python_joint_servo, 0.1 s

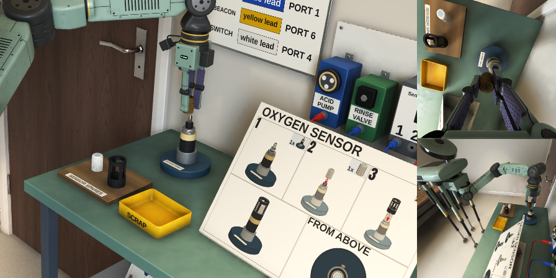R joints -40 116 90 75 65 96 -141, 803 -10 188, 0 0 -100, 97 24 0, 24. Torso joints 619. Base. Camera -187 -857 688, 72 56 -41, 65 -75 11
arm.servo_j([-0.690, 2.028, 1.570, 1.307, 1.129, 1.682, -2.458])
arm.gripper.move(0.024)
torso.move(0.619)
base.move(0.000, 0.000, 0.000)

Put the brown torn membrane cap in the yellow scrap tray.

arm.servo_j([-0.772, 1.976, 1.442, 1.540, 1.165, 1.701, -2.371])
arm.gripper.move(0.000)
